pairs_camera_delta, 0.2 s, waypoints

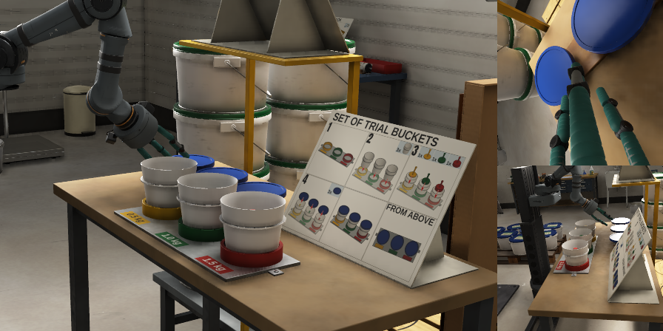R -201 -13 2222, 51 51 69, 55 43 -72, 56. Base. Camera 606, 2 -97 -25

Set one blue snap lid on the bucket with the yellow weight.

position x=-14 y=-4 z=+11 rotation rx=+9.1 ry=+0.6 rz=-1.7 | base forward=+0 left=+0 turn_left=+0.0
